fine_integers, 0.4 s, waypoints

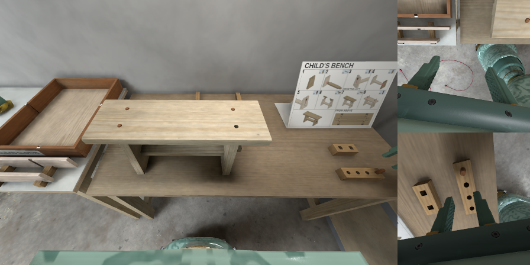R 386 -654 883, 0 0 -100, -100 1 0, 33. L 368 404 1161, 2 0 -100, -22 -97 0, 77. Base. Head 0 52. Camera 156 0 1327, 62 0 -79, 0 -100 0
38569,-65404,88339,-22097,22261,10,3283,36811,40430,116137,31198,-3532,248,7700,0,0,0,24,9080

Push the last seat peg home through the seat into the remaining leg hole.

38093,-68141,86619,-22117,22288,-100,3283,36822,40451,116122,31207,-3540,241,7700,4,14,1,30,9080
